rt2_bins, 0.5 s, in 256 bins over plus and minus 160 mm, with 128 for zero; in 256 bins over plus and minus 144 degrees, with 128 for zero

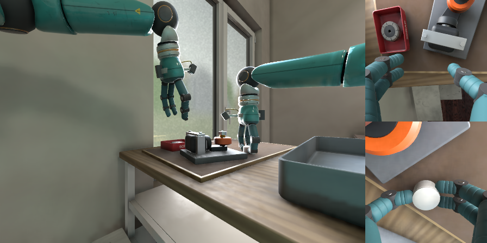R 639 -133 18, -1 0 -100, 100 -3 -1, 27, tips 0 -24 129, 12 19 130, -12 20 130. L 574 84 141, 29 -9 -95, -77 -61 -17, 64, tips 0 41 146, 12 -40 146, -12 -41 147. Base. Head 8 0. Camera 173 12 116, 99 14 0, 14 -99 0

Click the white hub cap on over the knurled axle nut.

0 122 147 191 128 127 128 232 128 132 126 128 124 127 128 124 126 128 128 128 128 128 128 125 128 128 128 128 128 128 128 128 128 128 128 128 128 128
